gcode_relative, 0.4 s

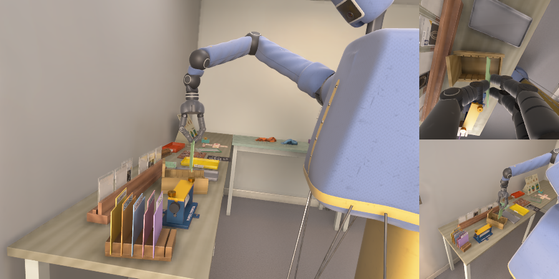R 655 -185 238, -11 5 -99, -89 -45 8, 0, tips 0 -10 176, 15 10 177, -15 10 178. Camera 299 844 428, 25 -95 -17, -96 -27 9

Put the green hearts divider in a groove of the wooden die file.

G91 G1 X-1.4 Y-0.1 Z-3.7
